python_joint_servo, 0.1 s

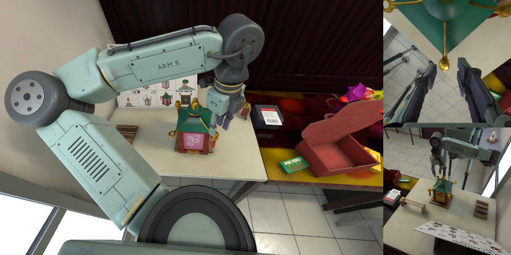R joints -61 108 59 131 -124 -100 55, 517 -59 204, 0 0 -100, 72 -69 0, 38. Torso joints 602. Base. Camera 232 5 546, 63 4 -78, 7 -100 0
arm.servo_j([-1.057, 1.881, 1.026, 2.284, -2.169, -1.745, 0.967])
arm.gripper.move(0.038)
torso.move(0.602)
base.move(0.000, 0.000, 0.000)

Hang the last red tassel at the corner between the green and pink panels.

arm.servo_j([-0.990, 1.941, 1.080, 2.181, -2.160, -1.724, 0.915])
torso.move(0.603)
